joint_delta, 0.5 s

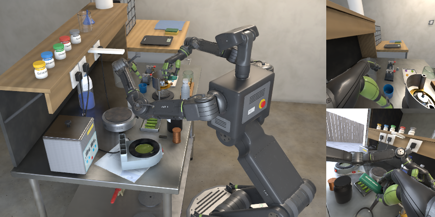R joints 83 31 -64 101 106 -59 11, 423 47 1007, -28 41 -87, 47 85 25, 7, tips 11 34 125, 23 72 127, 6 40 98, -16 69 124, -21 38 54. L joints 72 22 -40 60 83 -62 5, 671 78 968, -3 -61 -79, -89 37 -25, 96, tips 15 12 123, 23 -105 124, 6 -107 125, -10 -41 66, -21 -39 60. Torso joints 298. Base. Camera -800 1259 1873, 62 -58 -52, -69 -72 -2

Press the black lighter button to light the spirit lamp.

R500500500500500500500493t497518494i500493499m499508510r502490497l500501500 Lt500501500i500500501m500500500r500500499l500500500 B500500500
